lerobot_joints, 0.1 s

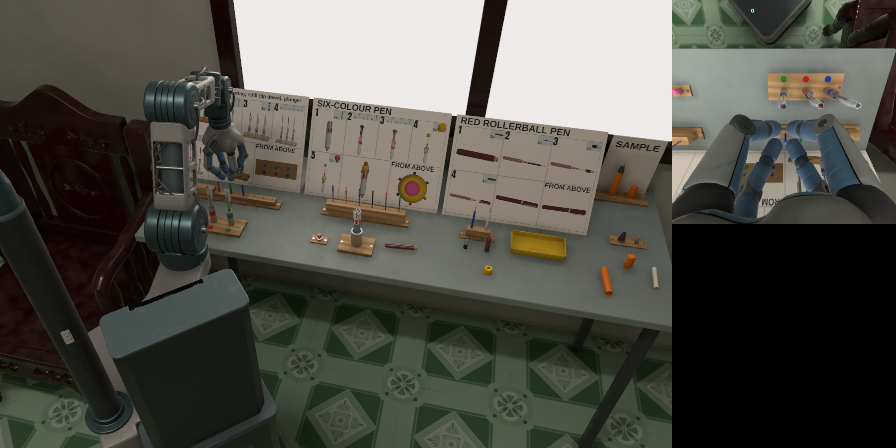R joints 32 3 18 102 0 60 -38, 509 -310 179, 0 0 -100, 100 4 0, 17, tips 0 -18 158, 18 0 157, 0 18 157, -17 0 157. Torso joints 585. Base. Camera -787 61 1181, 64 -36 -68, -49 -87 -1
{"j1.pos": 32.3, "j2.pos": 3.3, "j3.pos": 18.2, "j4.pos": 102.2, "j5.pos": 0.0, "j6.pos": 59.9, "j7.pos": -38.0, "grip.pos": 10, "thumb_x.pos": 0.0, "thumb_y.pos": -18.0, "thumb_z.pos": 157.6, "index_x.pos": 18.4, "index_y.pos": 0.0, "index_z.pos": 157.4, "middle_x.pos": 0.0, "middle_y.pos": 17.8, "middle_z.pos": 157.4, "ring_x.pos": -17.2, "ring_y.pos": 0.0, "ring_z.pos": 157.4, "t1.pos": 585.0, "forward.pos": 0.0, "left.pos": 0.0, "turn_left.pos": 0.0}

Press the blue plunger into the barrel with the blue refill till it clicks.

{"j1.pos": 32.9, "j2.pos": 3.1, "j3.pos": 27.9, "j4.pos": 91.0, "j5.pos": 0.0, "j6.pos": 61.3, "j7.pos": -38.3, "grip.pos": 9, "thumb_x.pos": 0.0, "thumb_y.pos": -16.9, "thumb_z.pos": 157.5, "index_x.pos": 17.8, "index_y.pos": 0.0, "index_z.pos": 157.5, "middle_x.pos": 0.0, "middle_y.pos": 16.8, "middle_z.pos": 157.6, "ring_x.pos": -17.9, "ring_y.pos": 0.0, "ring_z.pos": 157.1, "t1.pos": 585.0, "forward.pos": -0.2, "left.pos": 0.0, "turn_left.pos": 0.0}
